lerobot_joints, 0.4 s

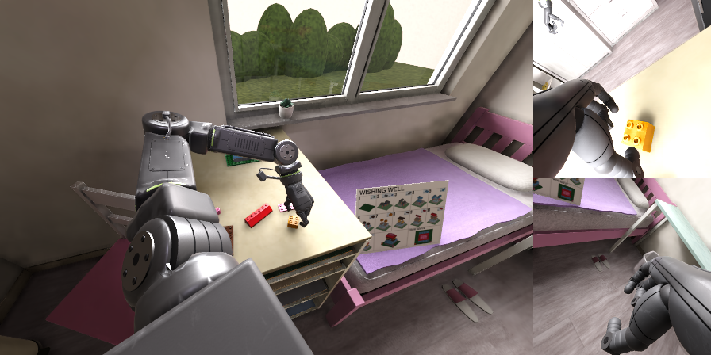R joints 118 104 -116 112 83 -57 2, 420 -469 887, 0 0 -100, 99 14 0, 22, tips 14 15 90, 13 63 92, 5 37 62, -8 34 55, -18 33 50. L joints -49 97 35 118 125 -61 -76, 359 288 848, 0 -1 -100, 8 100 -1, 32, tips 13 -9 92, 13 -70 92, 5 -36 62, -9 -34 56, -18 -33 50. Torso joints 622. Base. Head 55 41. Camera 100 69 1300, 43 62 -66, 82 -57 0
{"right_j1.pos": 117.8, "right_j2.pos": 103.9, "right_j3.pos": -115.8, "right_j4.pos": 112.2, "right_j5.pos": 83.3, "right_j6.pos": -56.7, "right_j7.pos": 1.8, "right_grip.pos": 27, "right_thumb_x.pos": 14.1, "right_thumb_y.pos": 15.5, "right_thumb_z.pos": 90.3, "right_index_x.pos": 13.4, "right_index_y.pos": 63.5, "right_index_z.pos": 91.6, "right_middle_x.pos": 5.3, "right_middle_y.pos": 36.6, "right_middle_z.pos": 61.9, "right_ring_x.pos": -8.3, "right_ring_y.pos": 33.7, "right_ring_z.pos": 55.5, "right_little_x.pos": -18.2, "right_little_y.pos": 32.7, "right_little_z.pos": 49.7, "left_j1.pos": -49.5, "left_j2.pos": 97.0, "left_j3.pos": 35.4, "left_j4.pos": 117.6, "left_j5.pos": 125.0, "left_j6.pos": -61.4, "left_j7.pos": -76.3, "left_grip.pos": 40, "left_thumb_x.pos": 12.7, "left_thumb_y.pos": -8.7, "left_thumb_z.pos": 91.8, "left_index_x.pos": 13.0, "left_index_y.pos": -70.1, "left_index_z.pos": 92.4, "left_middle_x.pos": 5.2, "left_middle_y.pos": -36.4, "left_middle_z.pos": 62.1, "left_ring_x.pos": -8.7, "left_ring_y.pos": -34.1, "left_ring_z.pos": 55.7, "left_little_x.pos": -18.3, "left_little_y.pos": -33.4, "left_little_z.pos": 50.0, "t1.pos": 622.2, "forward.pos": 0.0, "left.pos": 0.0, "turn_left.pos": 0.0, "pan.pos": 54.9, "tilt.pos": 41.2}

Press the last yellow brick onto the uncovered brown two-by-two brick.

{"right_j1.pos": 117.7, "right_j2.pos": 103.9, "right_j3.pos": -115.9, "right_j4.pos": 112.2, "right_j5.pos": 83.3, "right_j6.pos": -56.5, "right_j7.pos": 1.8, "right_grip.pos": 28, "right_thumb_x.pos": 14.0, "right_thumb_y.pos": 15.4, "right_thumb_z.pos": 90.3, "right_index_x.pos": 13.1, "right_index_y.pos": 63.5, "right_index_z.pos": 91.5, "right_middle_x.pos": 5.4, "right_middle_y.pos": 36.7, "right_middle_z.pos": 61.4, "right_ring_x.pos": -8.4, "right_ring_y.pos": 33.7, "right_ring_z.pos": 55.0, "right_little_x.pos": -18.0, "right_little_y.pos": 32.7, "right_little_z.pos": 49.4, "left_j1.pos": -48.9, "left_j2.pos": 98.1, "left_j3.pos": 31.3, "left_j4.pos": 117.0, "left_j5.pos": 125.6, "left_j6.pos": -58.4, "left_j7.pos": -78.7, "left_grip.pos": 26, "left_thumb_x.pos": 13.4, "left_thumb_y.pos": -17.1, "left_thumb_z.pos": 91.1, "left_index_x.pos": 13.1, "left_index_y.pos": -61.5, "left_index_z.pos": 91.7, "left_middle_x.pos": 5.2, "left_middle_y.pos": -36.6, "left_middle_z.pos": 61.7, "left_ring_x.pos": -8.7, "left_ring_y.pos": -34.1, "left_ring_z.pos": 55.7, "left_little_x.pos": -18.1, "left_little_y.pos": -33.4, "left_little_z.pos": 50.1, "t1.pos": 623.2, "forward.pos": -0.1, "left.pos": 0.0, "turn_left.pos": 0.0, "pan.pos": 54.9, "tilt.pos": 41.2}
